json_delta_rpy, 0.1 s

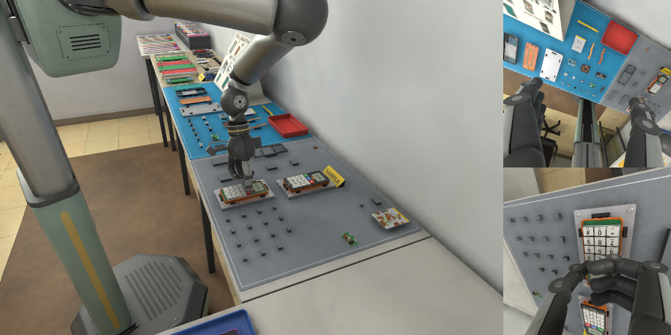R 306 -356 49, -11 -32 -94, 32 88 -34, 0, tips 0 0 147, 23 11 109, 0 11 108, -23 11 108. L 598 50 428, 0 0 -100, 0 -100 0, 126, tips 0 76 145, 23 -74 147, 0 -74 147, -23 -74 147. Base. Camera -114 -866 557, 54 63 -56, 76 -65 0

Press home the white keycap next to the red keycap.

{"right": {"position": {"x": -2.4, "y": 1.0, "z": 0.1}, "thumb": {"thumb_x": 0.0, "thumb_y": -0.6, "thumb_z": -1.0}}, "left": {"position": {"x": -0.8, "y": 0.6, "z": 0.4}}}
